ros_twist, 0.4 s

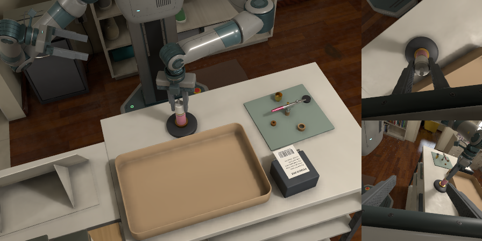R 347 -301 1155, 13 89 -44, 97 -4 22, 128. L 596 -16 993, 0 0 -100, 40 92 0, 35. Base. Camera 1557 -156 2189, -60 9 -80, 24 97 -8

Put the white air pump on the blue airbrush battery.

right_twist: {linear: {x: 0.000, y: 0.000, z: 0.000}, angular: {x: 0.00, y: 0.00, z: 0.00}}
right_gripper: {position: 0.128}
left_twist: {linear: {x: -0.002, y: 0.000, z: 0.002}, angular: {x: 0.00, y: 0.02, z: -0.01}}
left_gripper: {position: 0.046}
cmd_vel: {linear: {x: 0.000, y: 0.000}, angular: {z: 0.000}}
